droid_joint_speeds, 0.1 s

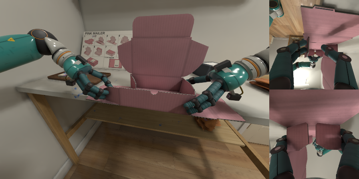R joints 62 64 -52 101 118 -47 -154, 481 -89 833, 2 81 -58, -100 1 -1, 126, tips 0 -79 143, 12 74 145, -12 77 145. L joints 35 52 -8 106 -83 78 33, 448 177 837, 4 -77 -64, 100 6 -1, 38, tips 0 28 145, 12 -27 147, -12 -28 146. Torso joints 426. Base. Head 12 28. Camera 191 19 988, 86 18 -47, 21 -98 0

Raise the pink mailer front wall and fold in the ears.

[0.00, 0.00, 0.00, 0.00, 0.00, 0.00, 0.00, 0.03, 0.000, 0.000, 0.000, 0.000, 0.000, 0.000, 0.000, 0.000, 0.000, 0.39, -0.15, -0.23, -0.21, -0.12, 0.00, 0.14, 0.70, 0.000, 0.000, 0.000, 0.000, 0.000, 0.000, 0.000, 0.000, 0.000, 0.000, 0.000, 0.000, 0.00, 0.00, 0.00]
